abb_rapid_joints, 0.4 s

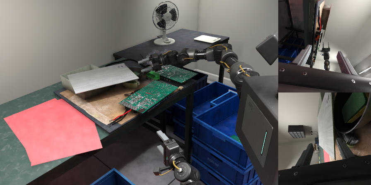R joints 71 94 -83 73 -1 24 -16, 545 -776 134, 97 4 -24, -22 -27 -94, 62. L joints 50 22 -80 120 7 -27 -40, 464 -122 66, 42 -91 0, 0 0 100, 70. Torso joints 518. Camera 497 721 772, 4 -87 -48, -100 -2 -6
T_ROB_R: MoveAbsJ [70.5,94.3,-83.5,72.6,-0.8,23.7,-15.6], vmax, fine, tool0;
T_ROB_R: g_MoveTo 62.4;
T_ROB_L: MoveAbsJ [49.7,21.8,-80.1,119.6,6.7,-26.8,-40.3], vmax, fine, tool0;
T_ROB_L: g_MoveTo 70.5;
Set_torso [517.9];

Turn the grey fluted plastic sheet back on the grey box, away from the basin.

T_ROB_R: MoveAbsJ [67.2,89.8,-90.7,65.2,20.0,27.8,6.0], vmax, fine, tool0;
T_ROB_R: g_MoveTo 90.6;
T_ROB_L: MoveAbsJ [49.7,21.8,-80.1,119.5,6.7,-26.7,-40.3], vmax, fine, tool0;
